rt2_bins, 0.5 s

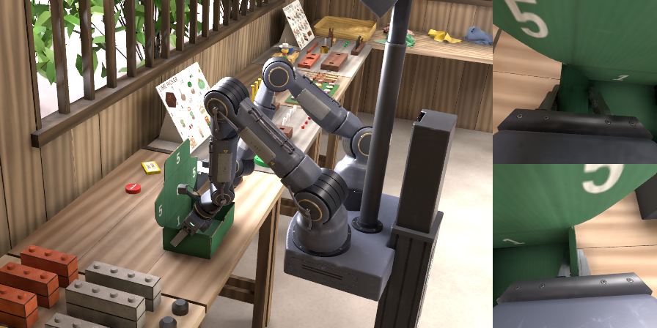R 525 -30 30, 56 9 -83, 15 -99 0, 9. L 489 175 46, 57 9 -82, 16 -99 1, 56. Base. Camera -310 1539 1030, 36 -83 -42, -90 -42 6

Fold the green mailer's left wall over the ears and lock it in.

0 128 128 128 128 128 128 255 127 132 123 128 128 128 131 128 128 128
